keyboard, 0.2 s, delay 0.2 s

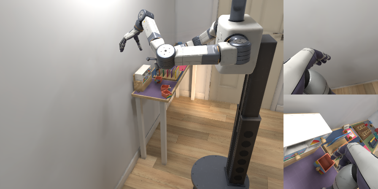R 74 883 1781, -3 100 1, -8 -1 100, 50, tips 15 2 125, 15 91 126, 6 44 74, -10 40 66, -22 39 59. L -99 497 1352, 0 100 0, 99 0 -14, 96, tips 15 12 123, 21 -106 124, 4 -106 125, -13 -107 122, -28 -104 102. Camera 1020, -4 53 85, 100 7 0

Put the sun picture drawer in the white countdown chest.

R> d8 f14 w10 i4 q14 l7 x1
